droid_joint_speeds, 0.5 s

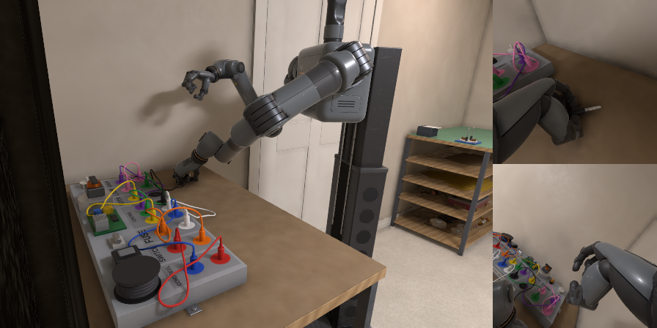R joints 13 24 -5 138 48 -70 -3, 529 -103 334, 38 40 -83, 61 57 55, 9, tips 17 29 108, 26 64 109, 6 44 75, -13 40 67. L joints 59 27 -95 86 20 -43 117, 551 -103 -2, -9 -41 -91, -99 -2 11, 4, tips 18 -32 107, 25 -60 108, 6 -44 75, -13 -40 67. Torso joints 751. Base. Camera 498 1038 408, -15 -95 -28, -99 15 4

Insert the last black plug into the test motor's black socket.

[0.00, 0.00, 0.00, 0.00, 0.00, 0.00, 0.00, 0.91, 0.000, 0.000, 0.000, 0.000, 0.000, 0.000, 0.000, 0.000, 0.000, 0.000, 0.000, 0.000, 0.00, 0.00, 0.00, 0.00, 0.00, 0.00, 0.00, 1.00, 0.004, -0.026, -0.012, -0.003, 0.027, -0.013, 0.000, -0.001, -0.006, 0.000, -0.001, -0.006, 0.000, 0.000, 0.000, 0.000]
